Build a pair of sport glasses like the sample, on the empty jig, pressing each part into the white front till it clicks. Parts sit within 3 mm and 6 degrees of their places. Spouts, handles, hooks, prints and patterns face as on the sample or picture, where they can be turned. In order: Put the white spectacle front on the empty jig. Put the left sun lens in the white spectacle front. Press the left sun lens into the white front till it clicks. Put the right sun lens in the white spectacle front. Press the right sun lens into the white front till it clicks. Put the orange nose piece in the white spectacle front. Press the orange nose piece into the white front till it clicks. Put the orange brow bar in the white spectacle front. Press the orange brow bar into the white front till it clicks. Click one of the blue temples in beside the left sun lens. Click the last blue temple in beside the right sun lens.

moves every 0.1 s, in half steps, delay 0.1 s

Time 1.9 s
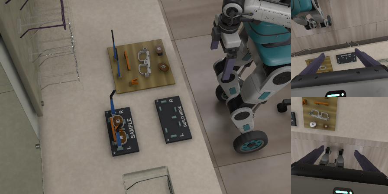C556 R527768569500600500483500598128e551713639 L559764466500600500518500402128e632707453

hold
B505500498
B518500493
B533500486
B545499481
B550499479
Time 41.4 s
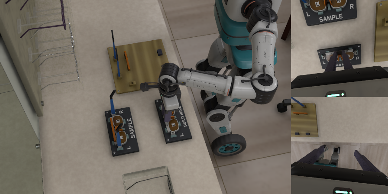C556 R508768600500600500491500600128e537716668 L514822446500600500479500598022e588755432

L502484500
L502482500
L502486500500500500478
L502492500
hold
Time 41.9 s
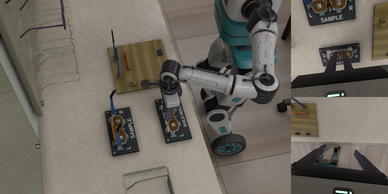C556 R508768600500600500491500600128e537716668 L514818446500600500479500598011e588754432

hold
L500502500
L500504500
L500506500
L500508500
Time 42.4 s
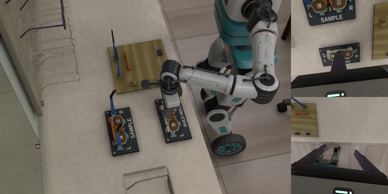C556 R508768600500600500491500600128e537716668 L514818446500600500479500598000e588754432

L498516502
L498526502
L500532500e500498502
L500538500502500498500
L500538500
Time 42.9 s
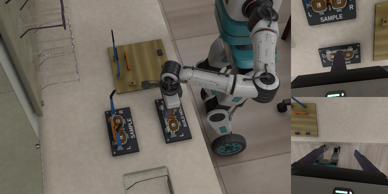C556 R508768600500600500491500600128e537716668 L514820446499600500479500598000e588753432

hold
hold
hold
L498516502
L498490504
L489454517
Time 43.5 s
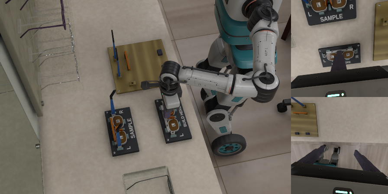C556 R508768600500600500491500600128e537716668 L514820446500600500479500598000e587754432

L480426535
L466444558
L451476579500500500540e433478520
L442494593500500500540e422476527
L438498600500500500540e418476535
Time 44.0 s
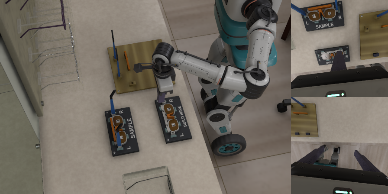C556 R508768600500600500491500600128e537716668 L507808458500600500479500598000e577750435

L438500604500500500540
L438500604502500500540
L438502604502500502540
L438502602500500502540
L438500602500500500540e423490573
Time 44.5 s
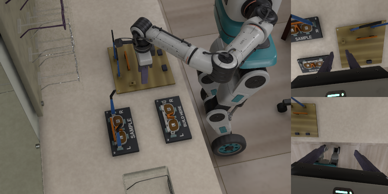C556 R508768600500600500491500600128e537716667 L490808487500600500479500598059e553745448

L438502600500500500535e429492580
L444514591e441502575
L455526575e454510565
L469536550e473512542
L482538527502500502500
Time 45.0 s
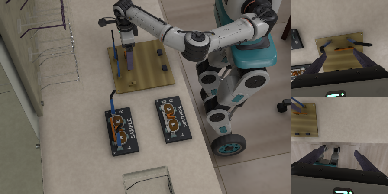C556 R508768600500600500491500600128e537716667 L474811513501600500479501598114e535745469

L493528512
L498516502
hold
hold
hold
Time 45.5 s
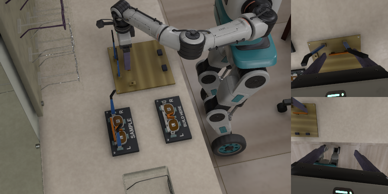C556 R508768600500600500491500600128e537716668 L472817516500600500479500598114e532747472

L500504500
L500510500
L500518498
L500524498
L500520500
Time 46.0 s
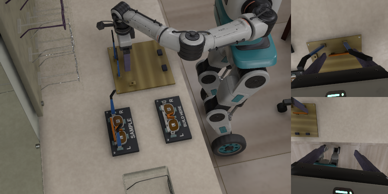C556 R508768600500600500491500600128e537716668 L472820516500600500479500598114e532749472

L500512500
hold
L502502500
L500500500500500500485
L500500500
hold
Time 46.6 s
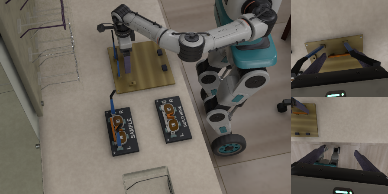C556 R508768600500600500491500600128e537716668 L472822516500600500479500598114e532750472

hold
hold
L500500500500500500496
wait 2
L500488498
L504474494
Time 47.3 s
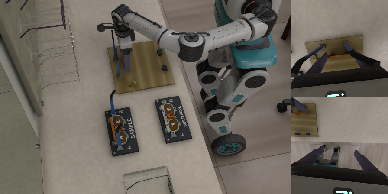C556 R508768600500600500491500600128e537716668 L472822516500600500479500598101e532750472

L513460477
L525456455
L538470430
L550486411e557492427
L554496399e569492424
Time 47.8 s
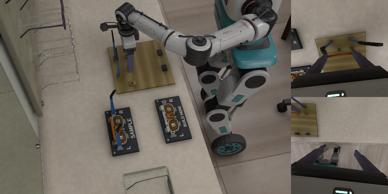C556 R508768600500600500491500600128e537716668 L479813504500600500479500598101e542746458

L556500395
L559500393
L559500393
L559500393
L559500393
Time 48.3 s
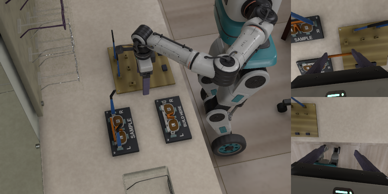C556 R508768600500600500491500600128e537716668 L493813478500600501479499598101e560748443

L556502395e580506465
L554506401498498500500
L545512419
L536520436
L520522461
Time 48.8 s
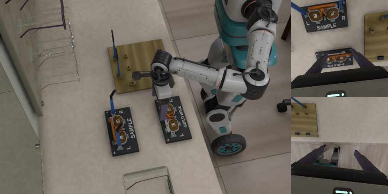C556 R508768600500600500491500600128e537716668 L508814450499600501478499598101e581751433

L509520483
L502512494
hold
hold
L498504502
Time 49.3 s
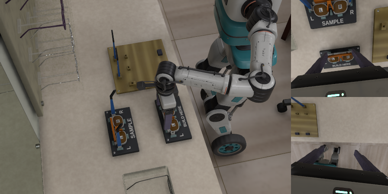C556 R508768600500600500491500600128e537716667 L511818445500600500478500598101e585753432

L498508502
L500512500500502500500
L500516500
L500516500
L500510500
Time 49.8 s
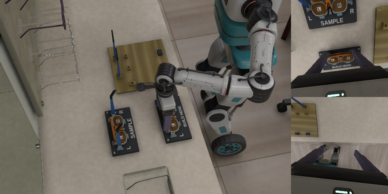C556 R508768600500600500491500600128e537716667 L511821445500600500479500598101e585753432

hold
hold
L500504500500500500510
L500504500500500500508
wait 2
L500498500
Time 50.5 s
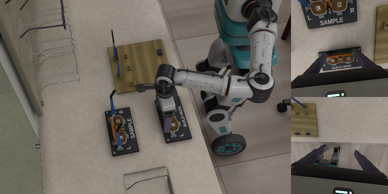C556 R508768600500600500491500600128e537716667 L511822445500600500479500598109e585754432

L502492500
L502486500
L502484500
L502484500500500500460
L500490500
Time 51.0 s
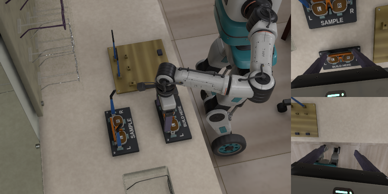C556 R508768600500600500491500600128e537716667 L511820445500600500479500598109e585753432

L500496500
hold
L500502500
hold
L500504500
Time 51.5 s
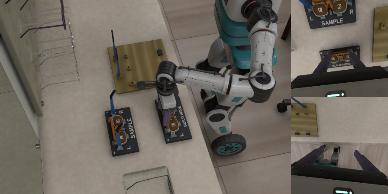C556 R508768600500600500491500600128e537716667 L511818445500600500479500598069e585753432

L500508500
L500512500
L502520502
L502528502
L502534500
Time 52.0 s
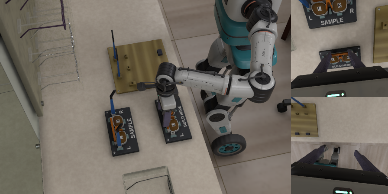C556 R508768600500600500491500600128e537716667 L511820445500600500479500598069e585754432

L502538500
hold
hold
L502530500
L502516500
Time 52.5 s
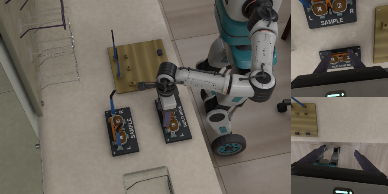C556 R508768600500600500491500600128e537716668 L511820445499600500479500598069e585754432

L502484502502498498500
L500444502500496500500
L496402504500490502500e492474504
L496388508500484500500e486468505
L491388511500474500500e477466509
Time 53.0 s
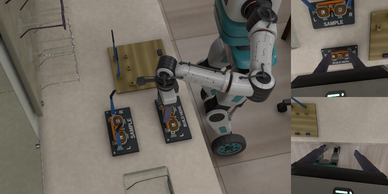C556 R508768600500600500491500600128e537716667 L511809445500600500475500597069e584751433

L487392513500464500500
L485400517500454498500
L483416523500446498500
L478448527500436500500
L474476528500426500460
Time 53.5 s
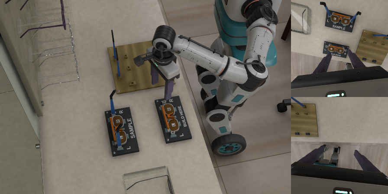C556 R508768600500600500491500600128e537716667 L507779451500600500436500577069e574741437

L472492530500420500460e471480516
L472498532500416500460e477484515
L472500532500414500460e477488515
L470502532500414500477e475488517
L470502532500414500500e473488518
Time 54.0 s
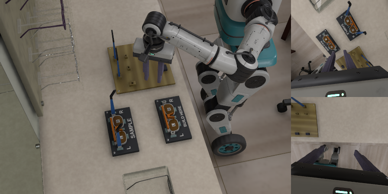C556 R508768600500600500491500600128e537716667 L499777459500600500400500509029e566736442

L472500534500414500500e473490518
L472500534500414500500e475490519
L472500534500414502500e475488520
L472502532500414502500e473486522
L470500532502414500500
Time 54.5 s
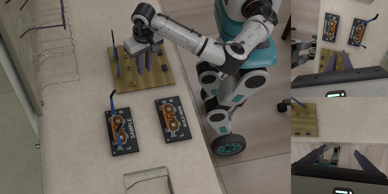C556 R508768600500600500491500600128e537716668 L492777468500600499421500439023e560734447

L470500532502414500500
L472502534500414500500
L472500534500414500500e476486527
L472500532500414502500e474484528
L472498532500414502500e476488529
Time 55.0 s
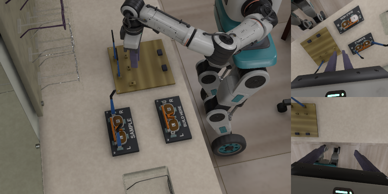C556 R508768600500600500491500600128e537716667 L484777477501600500492500400023e552731454

L472500534502414500500e474492530
L470500534502414500500e474492532
L472502532500414500500e476492533
L472500532500414500500e476492535
L472500532500416500500e478492537
